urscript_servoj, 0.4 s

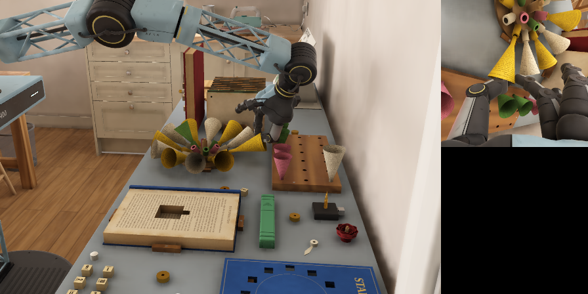R joints 16 71 30 43 -2 89 -117, 892 21 906, -31 45 -84, -36 76 54, 0, tips 0 -13 175, 30 100 175, 0 8 178, -30 97 176. Torso joints 488. Base. Camera 831 -1224 1379, -4 92 -38, 100 4 0
servoj([0.2879, 1.2426, 0.5190, 0.7535, -0.0303, 1.5590, -2.0437])
rq_move(255)
set_thumb([0.000, -0.013, 0.175])
set_index([0.030, 0.100, 0.175])
set_middle([0.000, 0.008, 0.178])
set_ring([-0.030, 0.097, 0.176])
set_torso([0.488])
set_base([0.000, 0.000, 0.0000])

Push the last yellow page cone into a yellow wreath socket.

servoj([0.3052, 1.2168, 0.5212, 0.8258, -0.0283, 1.5176, -2.0463])
set_thumb([0.000, -0.006, 0.173])
set_index([0.030, 0.097, 0.175])
set_middle([0.000, -0.003, 0.173])
set_ring([-0.030, 0.095, 0.176])
set_base([0.000, 0.000, 0.0004])
